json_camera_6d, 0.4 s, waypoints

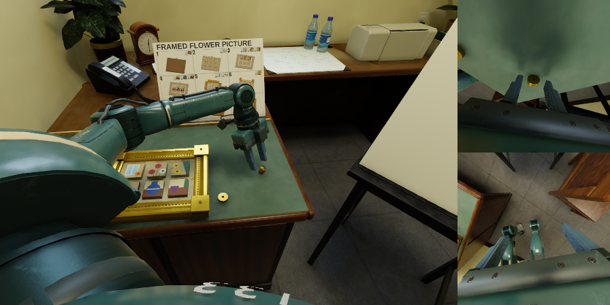R 355 111 211, 0 73 68, 80 41 -44, 110. L 90 28 666, 29 85 45, 64 -52 57, 43. Base. Head 37 43. Camera 1273, 0 -73 -68
{"right": {"position": [0.355, 0.111, 0.211], "rotation": [0.605, -0.542, 0.582, 0.796, 0.413, -0.442], "gripper": 0.110}, "left": {"position": [0.090, 0.028, 0.666], "rotation": [-0.712, -0.121, 0.692, 0.640, -0.517, 0.569], "gripper": 0.043}, "base": [0.000, 0.000, 0.000], "head": [0.650, 0.750]}

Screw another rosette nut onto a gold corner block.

{"right": {"position": [0.355, 0.111, 0.212], "rotation": [0.605, -0.542, 0.583, 0.796, 0.413, -0.443], "gripper": 0.110}, "left": {"position": [0.081, 0.026, 0.675], "rotation": [-0.468, 0.318, 0.825, 0.642, -0.519, 0.564], "gripper": 0.043}, "base": [0.000, 0.000, 0.000], "head": [0.648, 0.750]}
